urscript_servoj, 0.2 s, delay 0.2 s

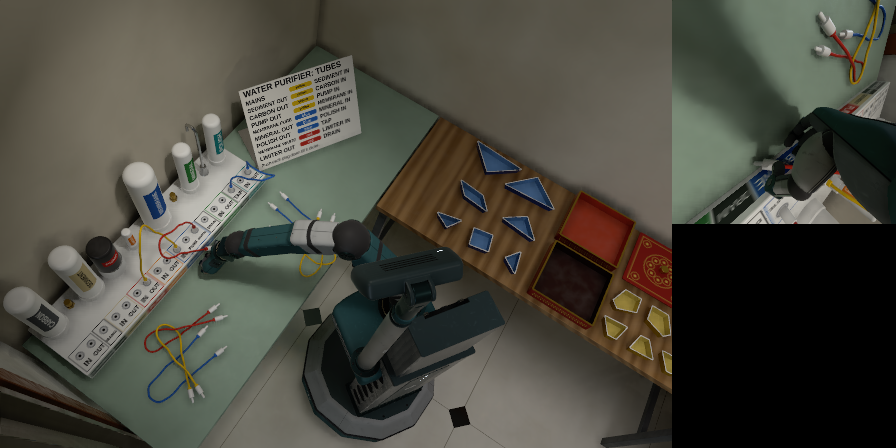R joints -56 32 98 17 -92, 439 500 30, 76 4 -65, -49 70 -52, 16, tips 17 25 107, 17 69 108, 7 44 75. Torso joints 480. Base. Camera -260 534 1580, 38 -26 -89, -37 -92 11
servoj([-0.9767, 0.5593, 1.7023, 0.2963, -1.6087])
rq_move(212)
set_thumb([0.017, 0.025, 0.107])
set_index([0.017, 0.069, 0.108])
set_middle([0.007, 0.044, 0.075])
set_torso([0.480])
set_base([0.000, 0.000, 0.0000])

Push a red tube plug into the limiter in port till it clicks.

servoj([-0.9492, 0.6168, 1.6459, 0.2932, -1.6229])
rq_move(211)
set_base([0.000, 0.000, 0.0002])
